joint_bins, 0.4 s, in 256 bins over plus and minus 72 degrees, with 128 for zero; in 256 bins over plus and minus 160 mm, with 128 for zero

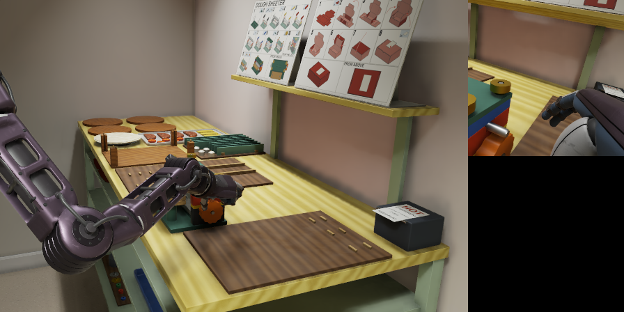R joints 14 39 -13 101 33 -45 46, 565 -239 102, 38 43 -82, 91 -32 25, 66, tips 13 0 105, 20 79 105, 5 79 105, -8 34 55, -18 33 50. Torso joints 752. Base. Camera -124 -973 486, 68 68 -26, 71 -70 3

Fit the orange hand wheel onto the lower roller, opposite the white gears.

128 129 128 129 129 127 128 209 128 128 128 128 128 128 128 128 128 128 128 128 128 128 128 128 128 128 128
